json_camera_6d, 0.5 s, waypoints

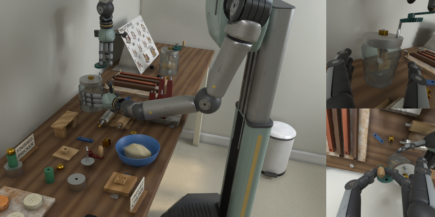R -264 -248 1622, -3 86 51, 1 51 -86, 9, tips 0 -14 144, 23 87 141, 0 14 146, -23 78 145. L -303 -68 1569, -69 -30 66, 72 -29 62, 126, tips 0 76 145, 23 -74 146, 0 -74 147, -23 -74 146. Base. Camera 792, 6 -88 -47
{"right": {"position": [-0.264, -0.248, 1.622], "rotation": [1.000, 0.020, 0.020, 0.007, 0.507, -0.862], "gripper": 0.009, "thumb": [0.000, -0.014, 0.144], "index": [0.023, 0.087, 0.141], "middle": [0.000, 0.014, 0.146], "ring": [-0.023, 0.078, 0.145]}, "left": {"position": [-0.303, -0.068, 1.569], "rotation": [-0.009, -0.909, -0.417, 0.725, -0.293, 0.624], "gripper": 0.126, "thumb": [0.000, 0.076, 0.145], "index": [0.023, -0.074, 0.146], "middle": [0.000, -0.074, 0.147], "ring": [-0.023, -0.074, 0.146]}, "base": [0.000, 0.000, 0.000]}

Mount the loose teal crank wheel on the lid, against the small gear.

{"right": {"position": [-0.292, -0.242, 1.596], "rotation": [0.986, 0.133, -0.099, -0.150, 0.468, -0.871], "gripper": 0.000, "thumb": [0.000, 0.006, 0.134], "index": [0.023, 0.089, 0.140], "middle": [0.000, -0.017, 0.129], "ring": [-0.023, 0.078, 0.145]}, "left": {"position": [-0.303, -0.068, 1.568], "rotation": [-0.007, -0.908, -0.418, 0.728, -0.292, 0.620], "gripper": 0.126, "thumb": [0.000, 0.075, 0.145], "index": [0.023, -0.074, 0.147], "middle": [0.000, -0.074, 0.147], "ring": [-0.023, -0.074, 0.147]}, "base": [0.000, 0.000, 0.000]}
